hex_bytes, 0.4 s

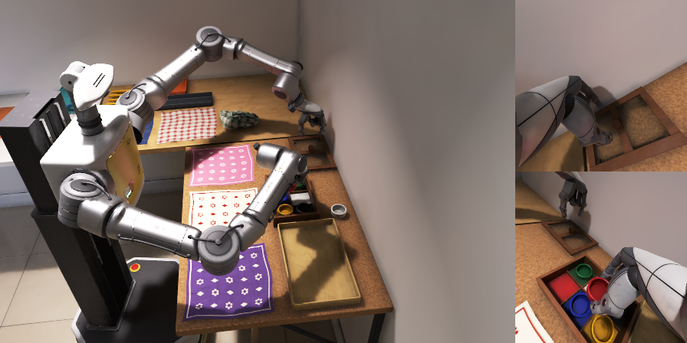R 75 928 1086, -12 97 20, 87 1 50, 29, tips 13 18 134, 16 77 135, 7 48 68, -11 46 60. L 180 918 1375, -1 100 0, -98 -1 -18, 36, tips 13 -15 134, 16 -86 135, 7 -47 80, -11 -44 71. Base. Camera 1805, -2 63 78, 100 4 0

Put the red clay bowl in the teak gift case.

B1685E9468B5815526DDD8008008008008008008008008008008008007FC7FF801800800800A6E800800800800800800800800800800800800800800800
